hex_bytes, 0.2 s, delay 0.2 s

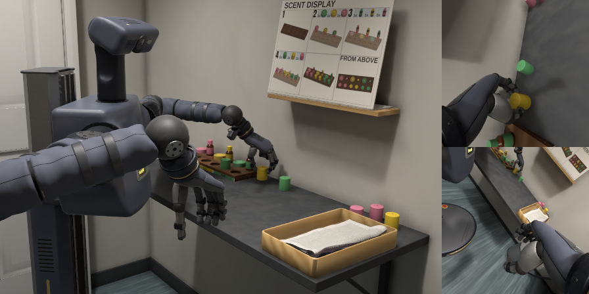R -49 369 876, 0 100 0, 48 0 88, 62, tips 15 9 125, 21 85 125, 4 85 126, -13 86 122, -27 88 109. L 153 489 1677, 6 97 23, -97 0 23, 32, tips 15 -25 124, 23 -72 125, 6 -72 125, -10 -42 57, -22 -42 51. Base. Camera 1342, 0 24 97, 100 -1 0

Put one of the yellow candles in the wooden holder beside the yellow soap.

80080080080080080059F8008008008008008008008008008008008008008008007EF824760800800800D24800800800800800800800800800800800800800800800800800800
